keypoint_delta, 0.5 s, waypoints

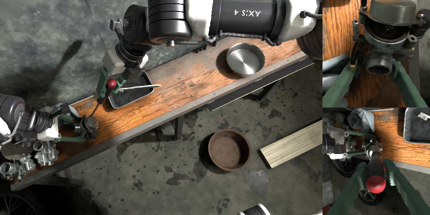R -183 566 283, -54 83 -15, 68 53 51, 26. L -344 778 217, 34 94 7, 21 0 -98, 42. Camera 805, -5 93 37, 100 5 0

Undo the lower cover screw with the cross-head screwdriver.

R501505500533522504467478497 L500504500498500509503500491
